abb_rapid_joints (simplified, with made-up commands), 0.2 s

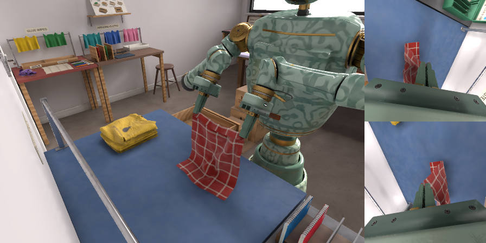R joints 49 32 -44 136 138 165 80, 439 -173 993, 51 -4 -86, -86 7 -51, 2. L joints 93 24 -91 123 91 -113 42, 450 47 991, 50 -3 -86, 86 -5 50, 2. Torso joints 323. Base. Camera 971 353 1376, -57 -66 -50, -74 67 -4
T_ROB_R: MoveAbsJ [48.6,32.4,-43.5,136.3,138.0,164.9,79.5], v10, fine, tool0;
T_ROB_R: g_MoveTo 2.4;
T_ROB_L: MoveAbsJ [92.6,24.3,-91.3,123.3,91.3,-112.8,42.0], v10, fine, tool0;
T_ROB_L: g_MoveTo 2.4;
Set_torso [323.2];
Set_base [0.0,0.0,0.0];

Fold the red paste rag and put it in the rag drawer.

T_ROB_R: MoveAbsJ [47.1,33.5,-45.3,137.7,139.2,165.1,82.0], v150, fine, tool0;
T_ROB_R: g_MoveTo 0.0;
T_ROB_L: MoveAbsJ [91.5,24.3,-92.4,124.4,92.4,-112.3,43.1], v150, fine, tool0;
T_ROB_L: g_MoveTo 0.0;
Set_base [-0.2,0.0,0.0];
